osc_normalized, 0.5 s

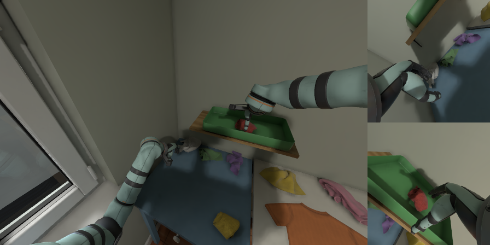R 633 -98 1169, 18 -3 -98, 97 -18 19, 81, tips 12 -8 104, 18 87 105, 3 87 105. L 529 218 963, 17 -4 -98, -96 22 -17, 40, tips 13 -13 104, 18 -65 105, 4 -66 105. Base. Head 17 29. Camera 115 27 1457, 80 26 -53, 30 -96 -2

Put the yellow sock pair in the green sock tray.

[-0.470, 0.047, -0.099, -0.005, 0.015, -0.054, -1.00, 0.000, 0.000, 0.000, 0.000, 0.000, 0.000, 0.000, 0.000, 0.000, 0.000, 0.000, 0.000, 0.000, 0.000, 0.000, 0.02, 0.000, 0.000, 0.000, 0.000, 0.000, 0.000, 0.000, 0.000, 0.000, 0.000, 0.000, 0.000, 0.000, 0.000]
